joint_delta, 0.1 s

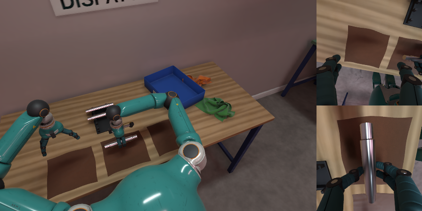R joints 107 47 -64 112 95 -98 -81, 420 -44 79, 0 -1 -100, -99 16 0, 23, tips 0 -20 145, 12 21 146, -12 21 146. L joints 109 71 -50 104 -72 113 -26, 459 216 213, 0 0 -100, 0 -100 0, 126, tips 0 75 145, 12 -74 147, -12 -74 147. Torso joints 411. Base. Camera -181 104 977, 58 -37 -72, -53 -85 1

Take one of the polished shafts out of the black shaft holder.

R498504496542505507538485t500527487i500477491m500478491 L500500500501500500501500
